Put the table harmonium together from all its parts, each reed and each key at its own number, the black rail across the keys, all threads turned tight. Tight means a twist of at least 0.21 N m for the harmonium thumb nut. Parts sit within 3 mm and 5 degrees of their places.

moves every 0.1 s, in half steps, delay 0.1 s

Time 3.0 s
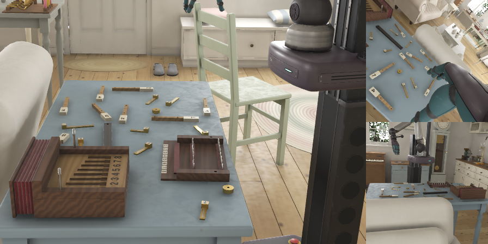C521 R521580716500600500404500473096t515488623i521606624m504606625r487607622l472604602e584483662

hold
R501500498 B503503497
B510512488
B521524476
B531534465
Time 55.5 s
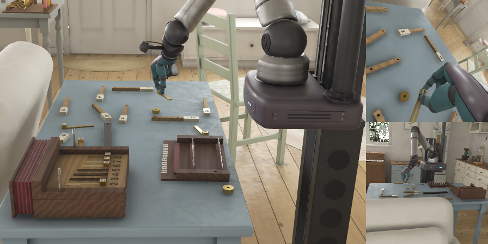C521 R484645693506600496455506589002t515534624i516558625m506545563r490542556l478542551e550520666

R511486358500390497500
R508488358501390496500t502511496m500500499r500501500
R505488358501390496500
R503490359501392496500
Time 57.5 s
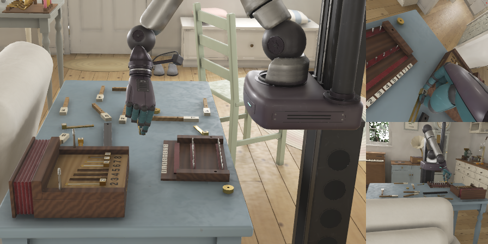C521 R476639590486598512520515403002t516534624i516558625m506545562r490543556l478542551e520517638

R456500378499390504500
R454498379499390504500
R449500380499392504500
R448502382499392504500
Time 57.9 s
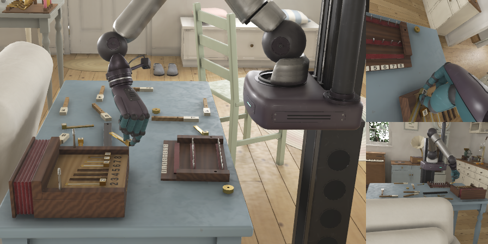C521 R469639568479598500575516435002t516534624i516558625m506545562r490543556l478542551e506526628

R446508388499398504500
R450516399499406504500
R461526423498430503500
R476532453499454502500
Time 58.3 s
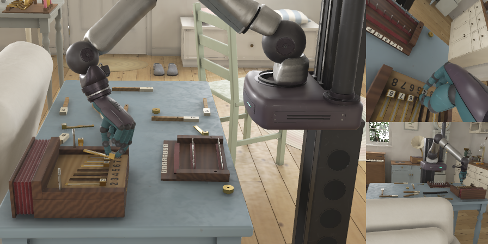C521 R460640550481597488597517484002t516534624i516558625m506545562r490543556l478542551e494538612

R489526478
hold
hold
hold
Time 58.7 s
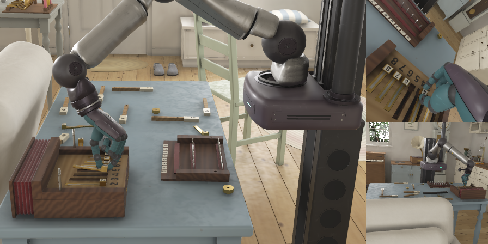C521 R457644544483597484598518503002t516534624i516558625m506545562r490543556l478542551e490546605

R502498501499500502500
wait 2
R502502501503500500500
R503508502
R503510502
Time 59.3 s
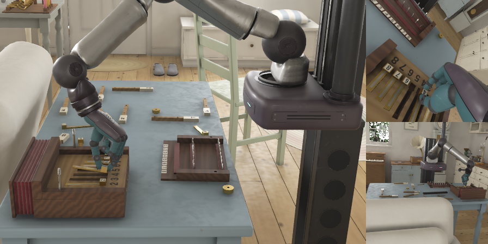C521 R457645544483597484598518504002t516534624i516558625m506545562r490543556l478542551e490546605

R502510504
hold
R503502505
R506500505503500500500
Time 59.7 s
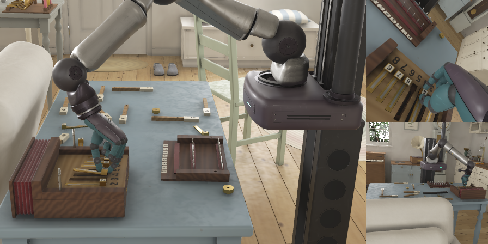C521 R457646544483597485598518504002t516534624i516558625m506545562r490543556l478542551e489547604

R508498506506500499500
R506500502518502499500
R502500497528504497500
R499502494530502488500
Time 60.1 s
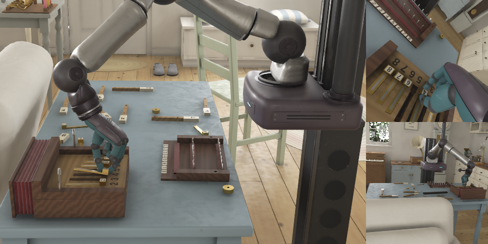C521 R458646545483598489598517504002t516534624i516558625m506545562r490543556l478542551e490547603

R497504495525502482500
R495504496515500478500
R494502498505500481500
R496500499500500487500
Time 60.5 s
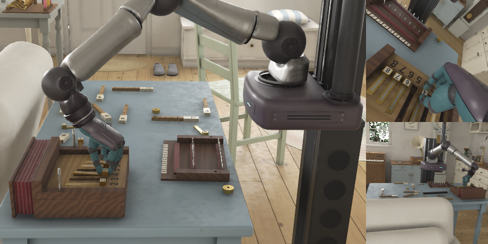C521 R457647544492600502600508505002t516534624i516558625m506545562r490543556l478542551e488552595

hold
hold
hold
hold
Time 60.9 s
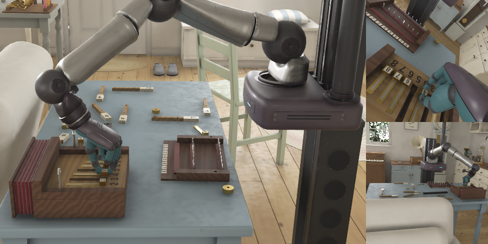C521 R457647544496600502600503505002t516534624i516558625m506545562r490543556l478542551e487556593

hold
hold
R500500503
hold
R501500506
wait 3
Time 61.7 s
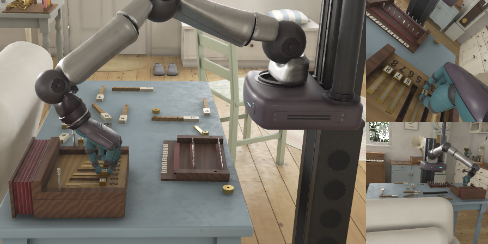C521 R457647544496600501600503505002t516534624i516558625m506545562r490543556l478542551e487556593

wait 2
R502500501
hold
Rt501506499i501495499
R502498501t499500500i499500500
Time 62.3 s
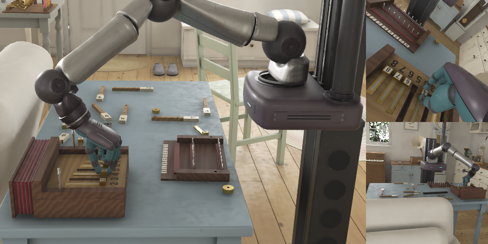C521 R457647544496600501600503505002t516534624i516558625m506545562r490543556l478542551e487556594

Rt500498500i500502500
R502496501t500497500i499503500
R502490501
R503476502t500499500i500502500
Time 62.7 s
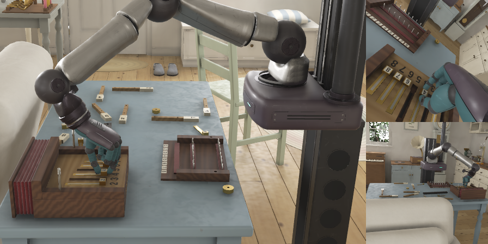C521 R457647544496600501600503505005t515532624i516560625m506545562r490543556l478542551e487556594

R499458514500506500500i500502500m500500502r500499502l500499501
R490436535500518500500t500499500i500502500m500499505l500498504
R476430568498536499500i500502500m500499508r500498506l501498505
R463434604500554497500t500498500m500500505r500499504l500499504
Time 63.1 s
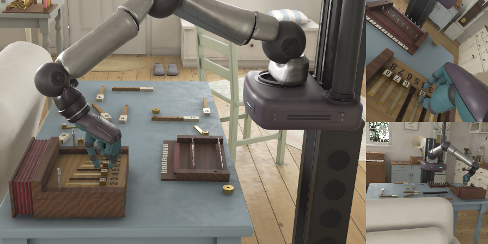C521 R456642545496600502600504502008t515531624i516563625m506544564r490542558l478541553e488553595

R455450630498570496500i500501500m500500503l500500503
R449466644498578496500m500500502r500500502l500500502
R447478650497582498500m500500502r500500502
R448486653497582498500m500500502r500500502l501500501
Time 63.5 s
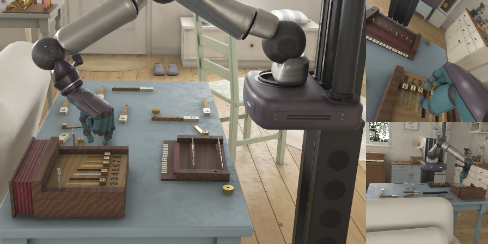C521 R450634562498600502596502471010t515529624i516565625m506544570r490541562l478540557e490546610

R446494654497582498500m500500502r500500502l501500501
R445500656497582498500m500500502r500500502
R446508654497582498500m500500502r500500502
R446516651496582499500m500500502l500499501
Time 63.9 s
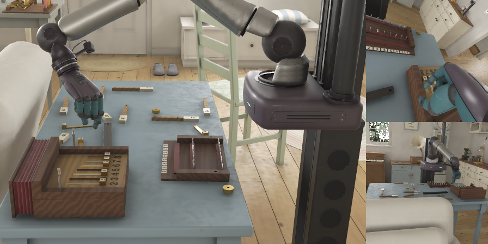C521 R442633585500600501575500434010t515529624i516565625m506543572r490541565l479540559e493544628

R447532650496580499500
R449550644496578499500
R456572626497568500500
R466592601497554500500
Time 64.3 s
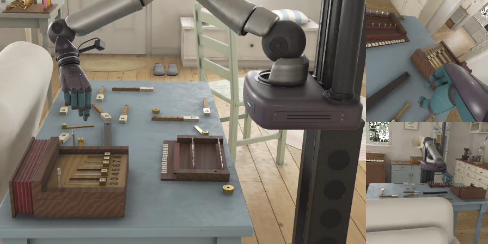C521 R433636607501600498541498409010t515529624i516565625m506543574r490541566l478539560e497547642

R478594569499536502500
R489580540499520502500
R496556517
hold
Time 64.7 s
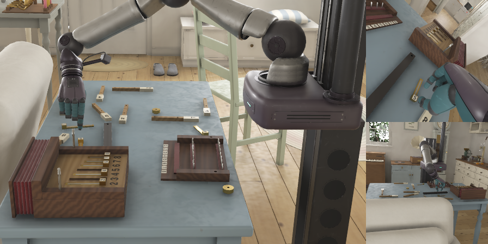C521 R429650621501600496518496402010t515529624i516565625m506543574r490541566l478539560e497557649

hold
hold
hold
hold
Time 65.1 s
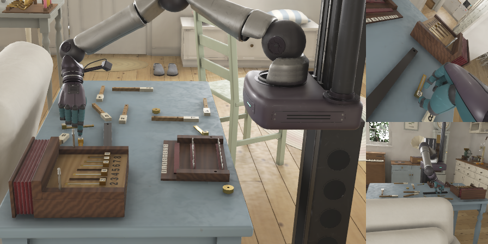C521 R428654621500600496516496401010t515529624i516565625m506543574r490541566l478539560e496559649

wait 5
R502508497501502498500
R502516497
R502526497
R504528498
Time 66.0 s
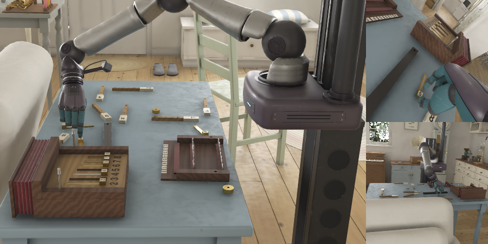C521 R428655621501600497516497401010t515529624i516565625m506543574r490541566l478539560e496560649

R503524500
R503518500t500503500i500497500
R503512500
R501508498i500496500
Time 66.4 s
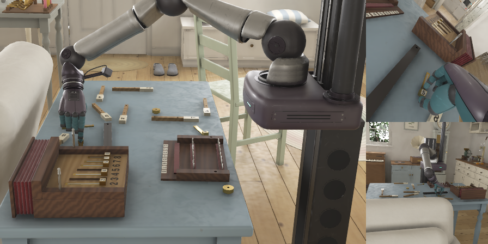C521 R429659621501600497516497401008t515530624i516563625m506543574r490541566l478539560e495562649

Rt499500500i500499500
Rt500505499i500495499m500500499r500500499l501501499
Rt500499500i500499500m499500500r500499500l501500500
Rt501504499i501495499m500500499r500500499l500500499
Rt501508498i502491497m500500497r500500497l500500497
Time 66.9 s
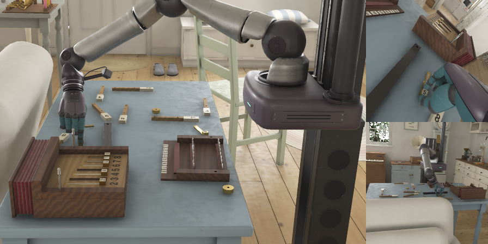C521 R428660621501600497516497401004t515533624i516560625m506543574r490540565l479539559e495563649

Rt501511497i502490496l501500497
Ri501490497m500500497r500500497l501501497
Rm500500497r500500497l501501498
R503496500t501510497m500500497l500500498
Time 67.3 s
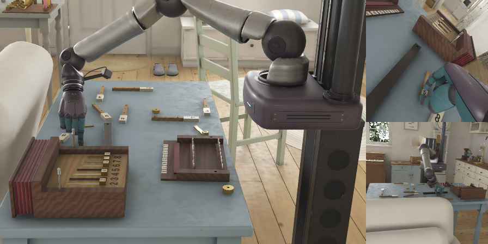C521 R428660621501600497516497401002t515534623i516558624m506543570r490540562l479540556e495563649

R503490500m500500497r500500497l500500498
R503472500m500500497l500500498
R504448498500502500500m500500497r500501497l500501498
R505410491498506499500
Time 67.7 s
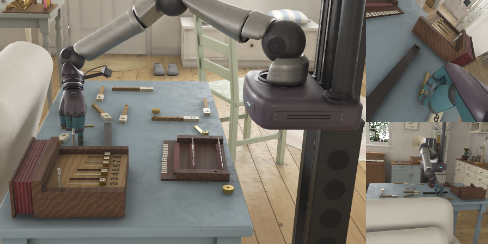C521 R429658621501600497516497401002t515534623i516558625m506544567r490540559l479540553e495562649

R509378479498514499500m500500497l500501498
R519356454497530498500m500501498r500501499
R530354430495548496500
R543372401494566495500e579352478
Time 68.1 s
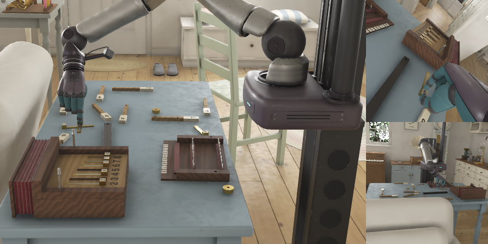C521 R430641617501600496507496400002t515534623i516558625m507544564r490542557l478541551e499550649

R551396382492580494500m500501499r499501499l500501500e586356466
R556426366489592494500e583370456
R561452359488598493500
R563474356487600494500
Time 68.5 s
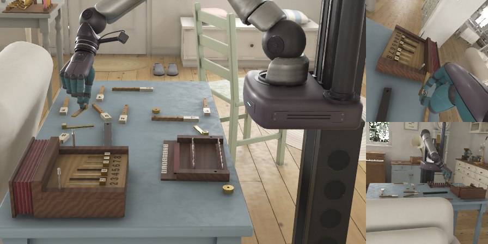C521 R436625599501600491466492406003t515534623i516558625m507545563r490542556l478542551e512528645

R565490355487602497500
R566506356487602500500
R568518357489602501500
R570536361490600503500e453528475
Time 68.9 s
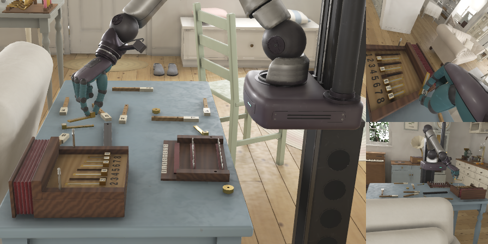C521 R445623576497599484423487437003t515534623i516558625m507546563r490543556l478542551e521516638

R566554369490596503500e411558455
R557578387492584504500
R544596410494566508500
R528592443498544506500
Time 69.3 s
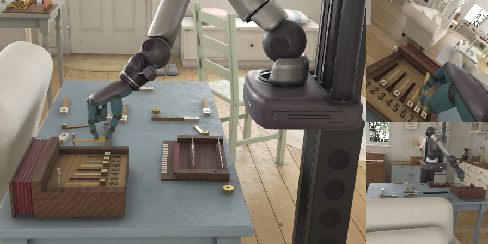C521 R454632556488598483403485481003t515534623i516558625m507546563r490543556l478542551e511522633

R516576470499524504500
R509546489
R504524498
Rt501511497i502489496
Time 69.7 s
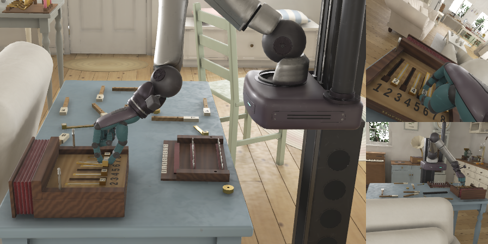C521 R457644550484597484402483496003t515534623i516558625m507546563r490543556l478542551e498535625

hold
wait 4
R502498504
R501498506
hold
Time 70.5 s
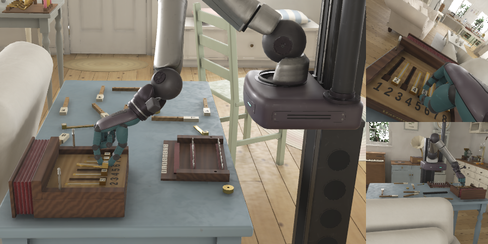C521 R457644550484597484402483496003t515534624i516558625m507546563r490543556l478542551e497536624

hold
hold
hold
R503502502496502505500
R503504502494504508500
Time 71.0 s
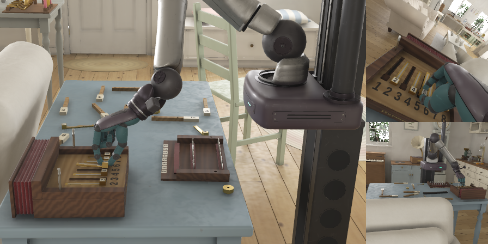C521 R456644551484597484402483496003t515534624i516558625m507546563r490543556l478542551e497536624

R503506502
R503506502
R502506501498502503500
R504508501
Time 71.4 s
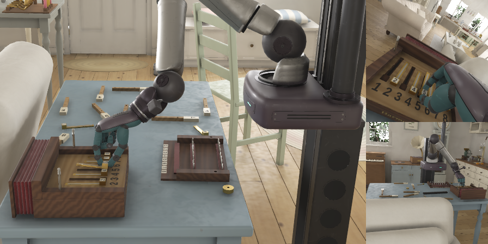C521 R456645551481596482402480498003t515534624i516558625m507546563r490543556l478542551e496538625

R504506501e493514505
R506502505
R507500508503500500500
R507498508506500499500
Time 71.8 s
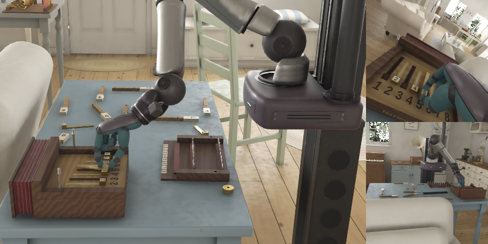C521 R457647551480596481402479498003t515534624i516558625m507546563r490543556l478542551e495540626

R504500501517502498500
R504502495528504497500
R501504493530504491500
R498504493525502482500
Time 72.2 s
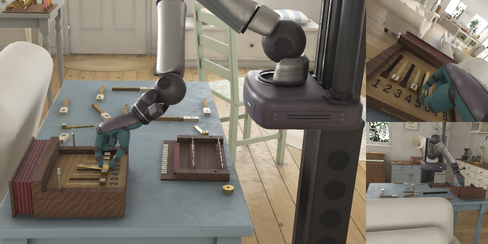C521 R457647551480597487402480498002t516535623i516559625m507546563r490543556l478542551e495539622

R494502495515502478500
R492502497506500479500
R496502499501500486500
hold
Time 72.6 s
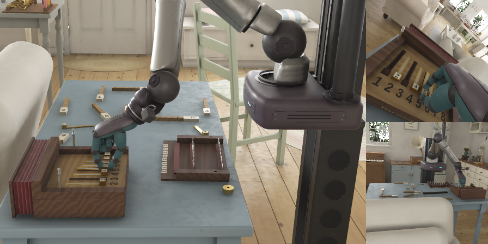C521 R457647551489599498401489497002t515535623i516559625m507546563r490543556l478542551e496535616

R500500500
hold
hold
hold
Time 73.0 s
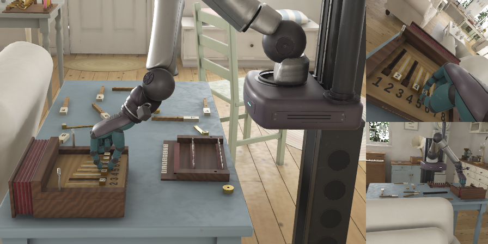C521 R456647550493600498400493497002t515535623i516559625m507546563r490543556l478542551e496535617

Rt501505499i501494498
R502498501t501500500i500499500
R502496501t500498500i500502500
R502492501t500496500i500503500
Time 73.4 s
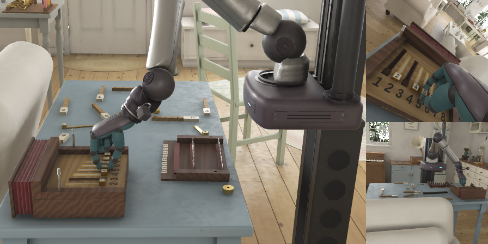C521 R456647550493600498400493497003t515534624i516560625m507546563r490543556l478542551e496535617

R502480501
R498462506499500502500e518478517
R489436530499498502500i499502500m500498504r500499502l501498503
R477418558499496504500t500499501i499502500m500499504r500498506l500499503
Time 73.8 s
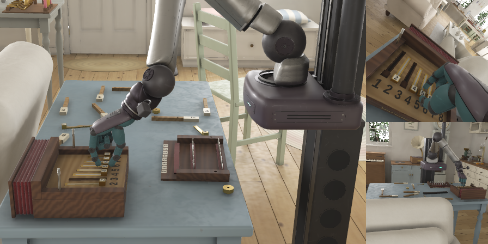C521 R456644550493600498400493497008t515531624i516562625m507545563r490542556l478542551e497533617

R458416597500494513500t500498501m500500506r500500505l501498505
R446430628499492520500m500500503r500499503l500499503e573448591
R438450652500490528500m500498505r500500502e566472609
R434466663501488531500m500498504r500500502l500500502e558498623
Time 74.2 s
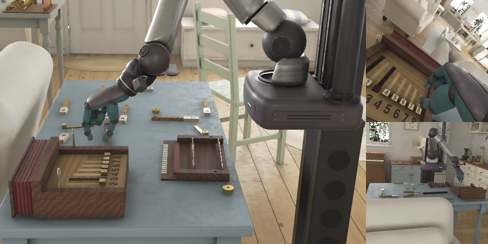C521 R450632564486599497401486494010t515529624i515565625m507544569r490541562l478540556e507524627

R432478668502488530500r500500502e554514625
R431486667503488525500m500500502r500500502e552526624
R429492669503490515500r500500502l501500502e552524605
R427498669505490504500m499501502r500500502e547516579
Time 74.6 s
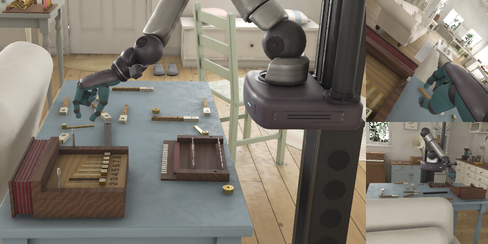C521 R438629589472596497405472488009t515529624i515565625m507542573r490541564l478540558e516524645

R424504669504490488500
R421512670506490477500r500499501
R420518664506490467500
R421524660506490461500
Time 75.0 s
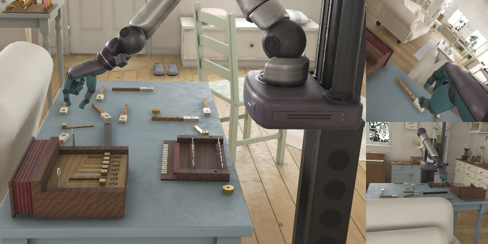C521 R427630615478598498404478482010t515529624i515565625m506543574r490540566l479539559e521525653

R423536654506488461500
R427552646505488465500
R442582625504490473500
R457604599505494481500
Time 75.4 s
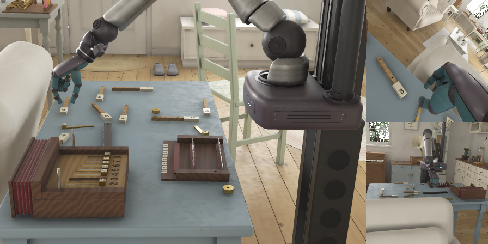C521 R415637638498600499403498476010t515529624i515565625m506543574r490540566l479539559e510526640

R473602563503496490500
R487582536
R496552515
hold
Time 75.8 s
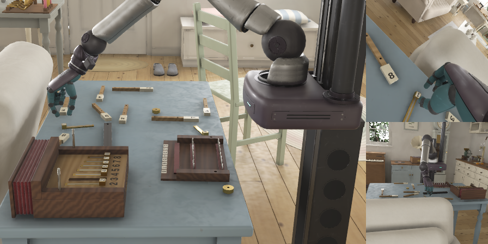C521 R411652649504600501404504474010t515529624i515565625m506543574r490540566l479539559e501541643

hold
hold
hold
hold
hold
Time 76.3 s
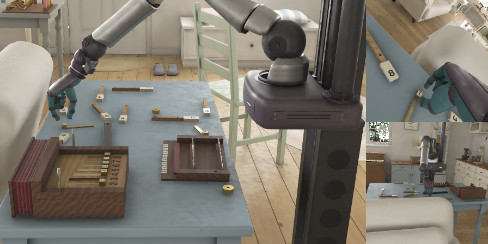C521 R411654649504600501404504474010t515529624i515565625m506543574r490540566l479539559e500544644

hold
R502498497
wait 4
R501508498
R503518500
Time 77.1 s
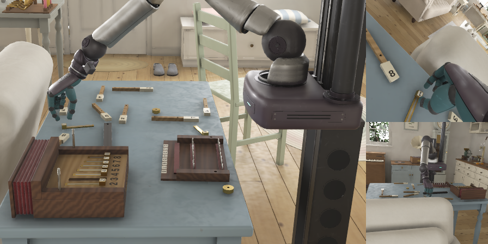C521 R411654649504600501404504474010t515529624i515565625m506543574r490540566l479539559e500543644

R503528500
R503530500
R502524501
R500518500t500504500i500496500
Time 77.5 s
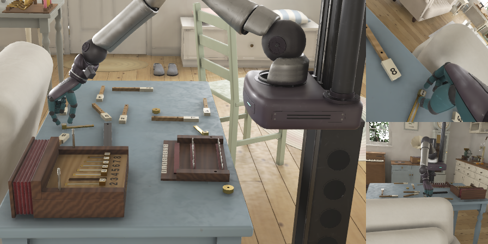C521 R411658648504600501404504474010t515529624i515565625m506543574r490540566l479539559e499546645

R500512500t500505499i500496499r500500499
Rt500504500i500496500r501500500
Rt500504499i500496499r500500499
Rt501508498i501493498m500500498r500501498l500500498
Rt501512496i502489496m500500497r500500497
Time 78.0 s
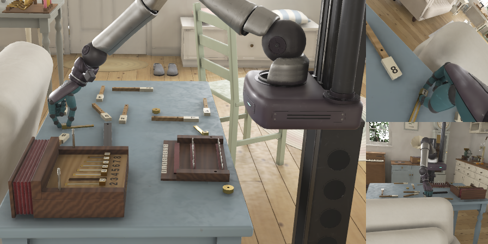C521 R411660649504600501404504474003t515533624i516560625m506543574r490540566l479540559e498548645

R503500500r500500497l501500497
Rm500500497r500500497
Rm500500497r500500497l501501498
R503498500m500500497r500500497l500500498
R503492500m500500497r500500497l500500498
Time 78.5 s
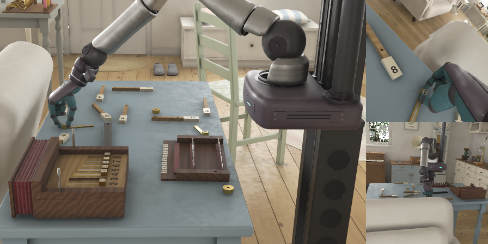C521 R411660649504600501404504474001t515535624i516559625m506543570r490540562l479540556e498548645

R501474498
R502448497500498500500m500500497r500501497l500501498
R508408483501490498500
R515378466503478500500m500500497l500501498
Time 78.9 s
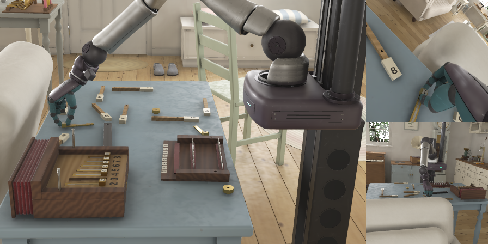C521 R411658648504600501404504473001t515535624i516559625m506544567r490540559l479540553e499546645

R527364434503456500500
R538368407504438498500m500501498r499501499l500501499
R548388382505420497500
R553410366507410498500
